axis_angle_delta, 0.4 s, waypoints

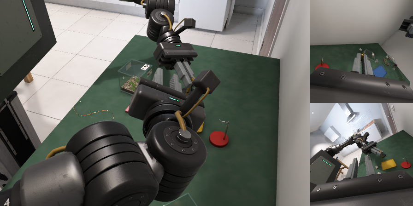R 563 -158 396, -17 97 -16, 91 9 -40, 22. L 603 1 269, 53 -78 -34, -72 -62 31, 7. Camera 621 -541 694, -15 72 -68, 98 19 -2

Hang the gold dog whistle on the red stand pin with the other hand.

right position: 0.1 -0.6 0.1; rotation: -0.81 0.05 0.58 0.1
left position: 3.6 3.1 -10.3; rotation: 0.51 0.03 0.86 26.3; gripper: 0.0
